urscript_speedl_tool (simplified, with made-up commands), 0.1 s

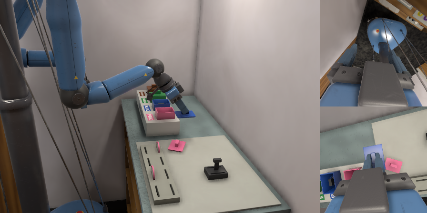R 113 476 1077, 57 82 9, 17 0 -99, 13. L -387 552 1315, 0 100 0, 44 0 -90, 94. Base. Camera 617, 1 40 92, 100 -2 0

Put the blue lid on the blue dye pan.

right: speedl(in_tool([-0.064, -0.271, -0.075, 0.00, 0.00, 0.00]), a=5)
right: rq_move(255)
left: speedl(in_tool([0.000, 0.000, 0.000, 0.00, 0.00, 0.00]), a=5)
left: rq_move(0)
set_base([0.000, 0.000, 0.00])
